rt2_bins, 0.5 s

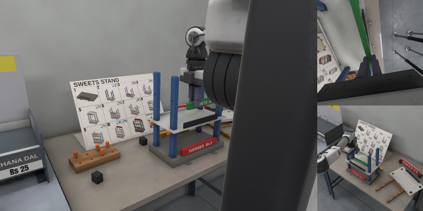R 598 -254 229, 0 -1 -100, -100 -6 0, 11. Base. Camera 69 283 457, 77 -56 -31, -58 -81 1

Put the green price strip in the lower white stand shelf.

0 128 128 105 128 128 118 254 128 128 128
